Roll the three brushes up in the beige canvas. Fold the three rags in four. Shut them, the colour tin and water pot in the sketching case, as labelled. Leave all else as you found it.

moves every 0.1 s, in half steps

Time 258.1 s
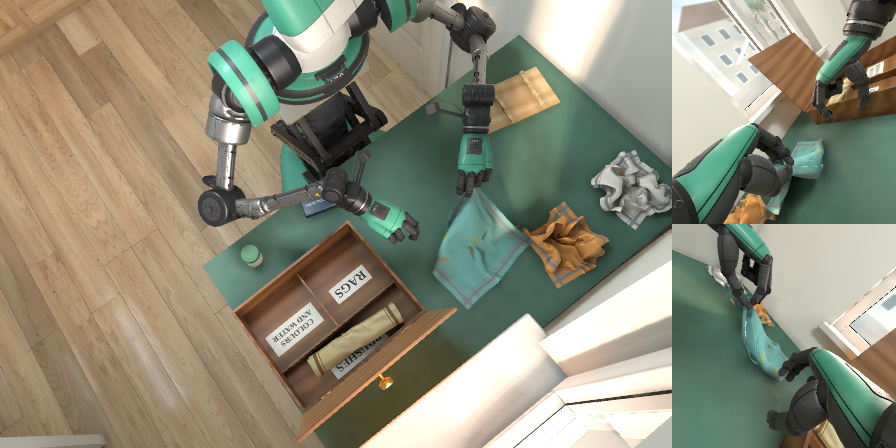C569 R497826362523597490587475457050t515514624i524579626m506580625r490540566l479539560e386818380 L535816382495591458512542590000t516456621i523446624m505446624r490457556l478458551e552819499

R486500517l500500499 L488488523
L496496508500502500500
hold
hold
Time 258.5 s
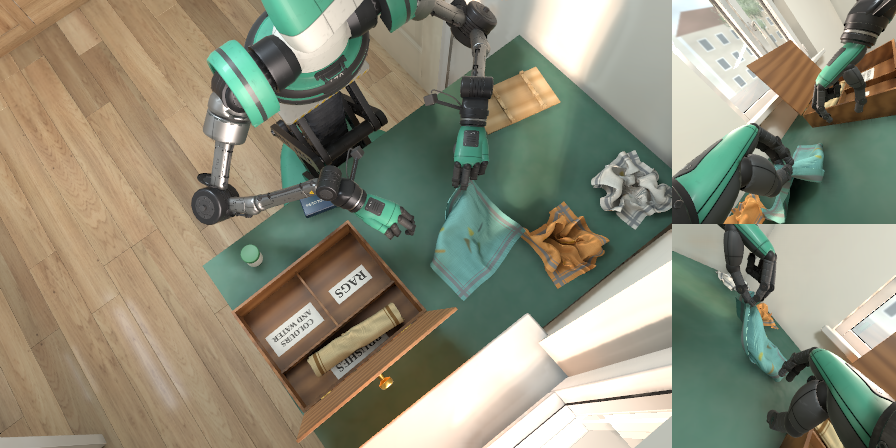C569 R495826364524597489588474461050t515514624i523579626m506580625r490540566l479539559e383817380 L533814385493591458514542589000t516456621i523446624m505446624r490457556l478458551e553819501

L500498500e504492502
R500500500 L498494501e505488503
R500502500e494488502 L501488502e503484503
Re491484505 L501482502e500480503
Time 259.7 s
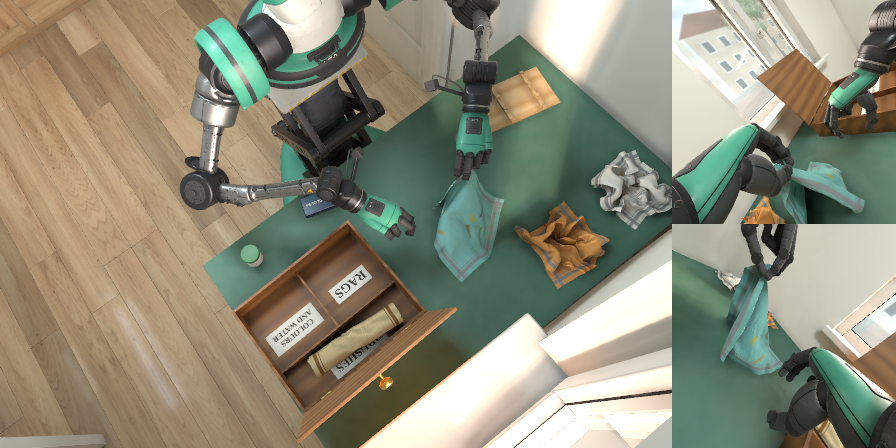C569 R495827364524597490588474460050t515514624i523579626m506580625r490540566l479539559e380804387 L533800385493591458514542590000t516456621i523446624m505446624r490457556l478458551e552800503

R500500500e494464518 L500456500e495452504
Re497464518 L500456500e495452504
Re497464518 L500460500e494452505
R500500500e498464517 L500462500e494454505
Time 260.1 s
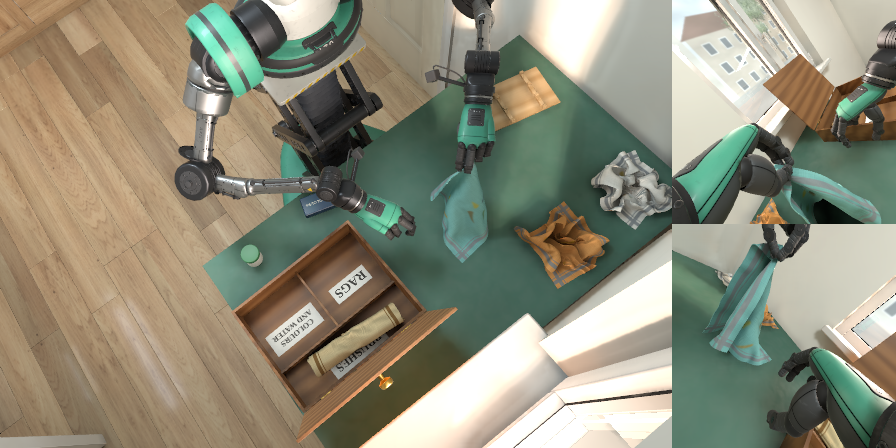C569 R495827364524597490588474460050t515514624i523579626m506580625r490540566l479539559e379797390 L533791385493591458514542590000t516456621i523446624m505446624r490457556l478458551e551790504

Re499468514 L500466500e495460504
Re499474511 L500470500e497466503
R500500500e501480510 L500476500e497472503
Re501484507 L500478500e498478501
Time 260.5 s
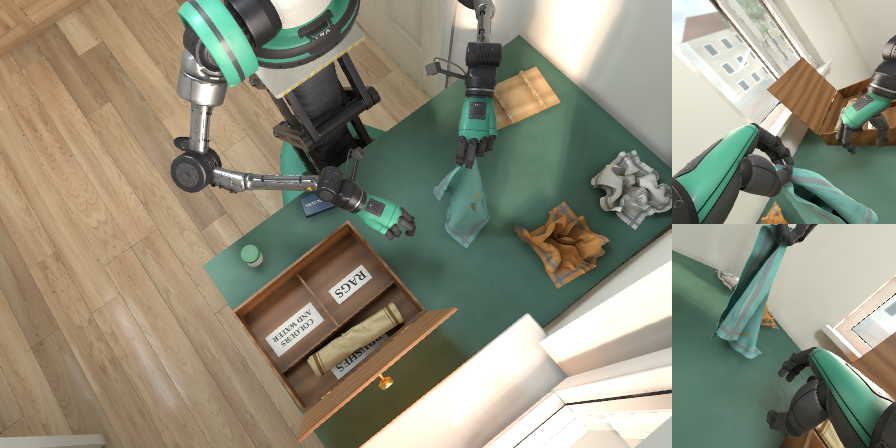C569 R495827364524597490588474460050t515514624i523579626m506580625r490540566l479539559e379791393 L533784385493591458514542590000t516456621i523446624m505446624r490457556l478458551e550783504

R500496500 L500484500e498484501
Le500492500
hold
hold
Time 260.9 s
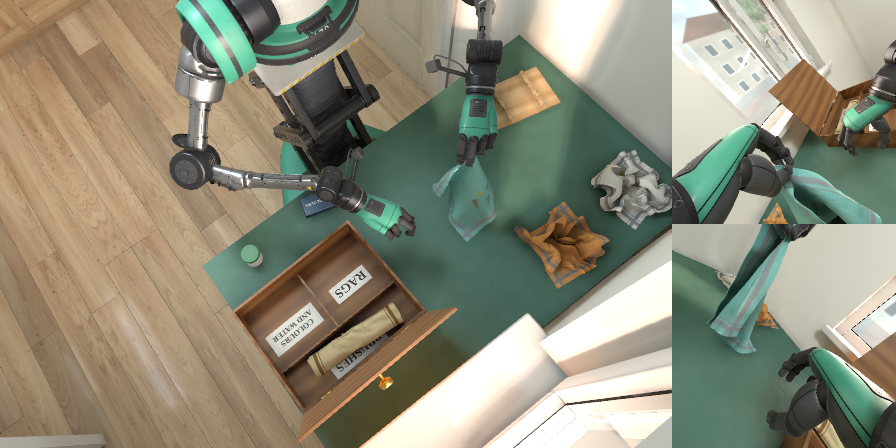C569 R495827364524597490588474460050t515514624i523579626m506580625r490540566l479539559e379789394 L533782385493591458514542590000t516456621i523446624m505446624r490457556l478458551e550781504

hold
hold
R500498500
hold
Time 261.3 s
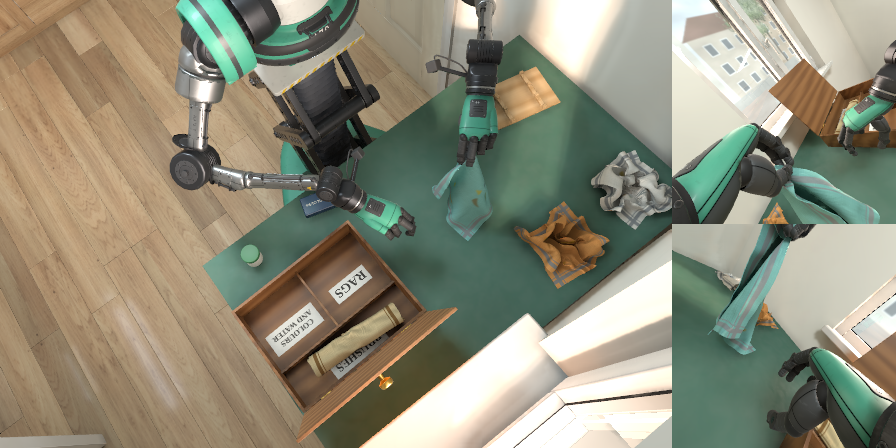C569 R495827364524597490588474460050t515514624i523579626m506580625r490540566l479539559e379789394 L533782385493591458514542590000t516456621i523446624m505446624r490457556l478458551e550781504

hold
hold
hold
hold
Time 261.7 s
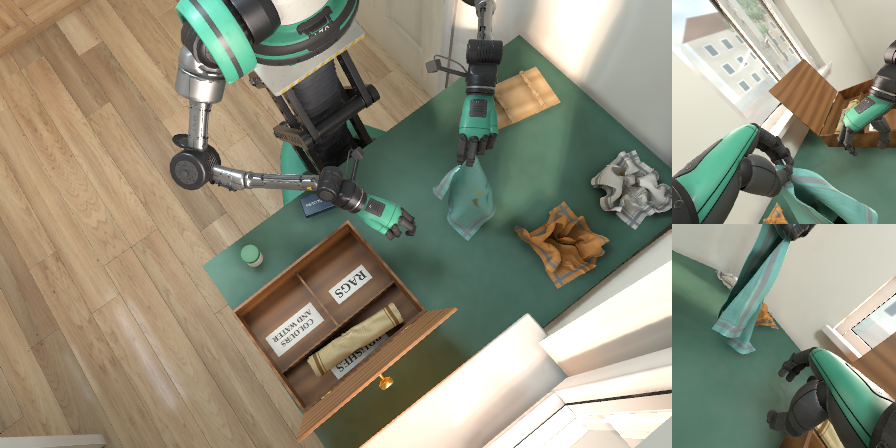C569 R495827364524597490588474460050t515514624i523579626m506580625r490540566l479539559e379789394 L533782385493591458514542590000t516456621i523446624m505446624r490457556l478458551e550781504

hold
hold
hold
hold
